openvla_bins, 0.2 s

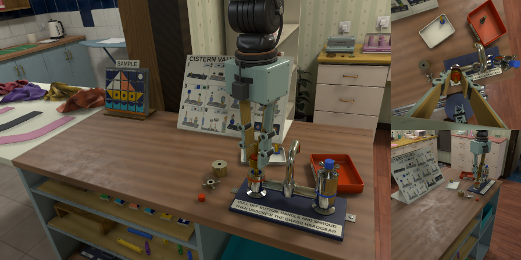R 153 63 732, 10 88 46, 63 30 -72, 32. Camera 1399, -10 -88 -46

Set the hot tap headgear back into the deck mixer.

128 133 130 128 128 128 33
